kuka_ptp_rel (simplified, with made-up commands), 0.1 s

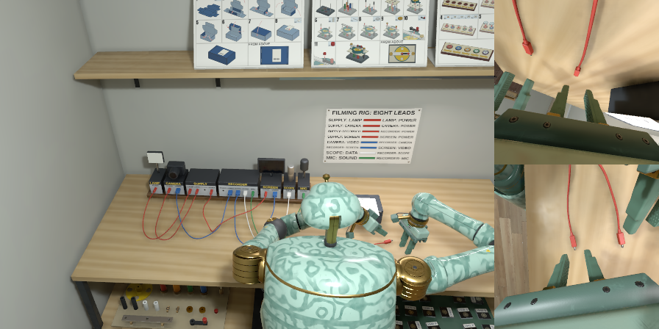R joints 113 73 -95 121 136 -106 150, 433 -304 73, -9 16 -98, 93 37 -2, 30. L joints 82 -5 -71 85 75 -72 41, 524 -225 69, 23 -68 -69, 89 44 -13, 30. Torso joints 184. Base. Camera -771 70 1262, 81 15 -57, 15 -99 -4

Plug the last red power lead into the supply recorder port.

R: PTP_REL {A1 -0.59, A2 0.28, A3 -0.11, A4 0.09, A5 -0.75, A6 0.70, A7 -0.27}
L: PTP_REL {A1 -0.14, A2 -0.54, A3 -0.13, A4 -1.03, A5 0.15, A6 0.29, A7 -0.69}
